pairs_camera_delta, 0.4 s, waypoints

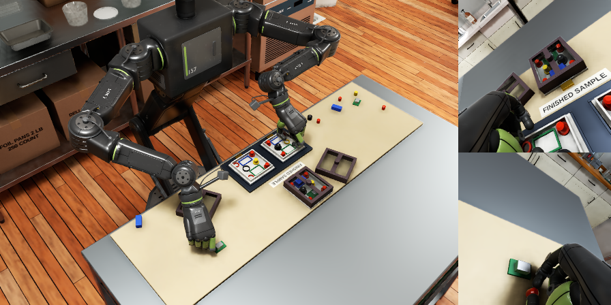R -65 259 1289, 0 69 72, 36 67 -65, 2, tips 18 34 106, 19 57 108, 6 45 64, -10 42 57, -22 41 52. L 201 -31 1516, 1 71 71, -73 -48 49, 14, tips 17 -27 107, 17 -68 108, 6 -44 72, -10 -40 65, -21 -39 58. Base. Camera 1122, 0 -70 -72

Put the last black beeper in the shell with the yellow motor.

R: position x=+1 y=+0 z=+0 rotation rx=-0.1 ry=+0.0 rz=+0.0 grip=-2 thumb thumb_x=+0 thumb_y=+3 thumb_z=-2 index index_x=+1 index_y=-4 index_z=-2 middle middle_x=+0 middle_y=+0 middle_z=+0 ring ring_x=+0 ring_y=+0 ring_z=+0 little little_x=+0 little_y=+0 little_z=+0 | L: position x=+71 y=-86 z=+93 rotation rx=+1.0 ry=+12.6 rz=+13.6 grip=+4 thumb thumb_x=+0 thumb_y=+3 thumb_z=-1 index index_x=+0 index_y=-1 index_z=+0 middle middle_x=+0 middle_y=+0 middle_z=+2 ring ring_x=+0 ring_y=+0 ring_z=+0 little little_x=+0 little_y=+0 little_z=+2 | base forward=+0 left=+0 turn_left=+0.0
